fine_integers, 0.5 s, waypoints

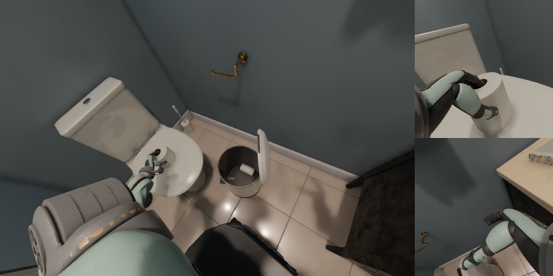R 533 -97 858, 21 92 -34, 83 -36 -44, 81, tips 13 -10 103, 18 89 104, 3 90 105. L 236 562 540, 51 16 -85, -21 -93 -30, 42, tips 13 -12 105, 18 -67 105, 4 -67 105. Camera 277 58 1099, 25 53 -81, 61 -74 -29
53318,-9742,85845,-18383,-8393,-8633,8060,1259,-1032,10330,1784,8896,10429,338,8961,10529,23593,56191,54046,-27734,4149,-7216,4161,1298,-1236,10471,1776,-6652,10547,364,-6662,10545

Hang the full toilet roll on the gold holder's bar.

53317,-9741,85848,-18383,-8395,-8643,8060,1258,-1031,10331,1784,8896,10429,337,8961,10529,23608,56188,54032,-27735,4146,-7216,3398,1302,-1291,10477,1772,-6283,10552,368,-5701,10545
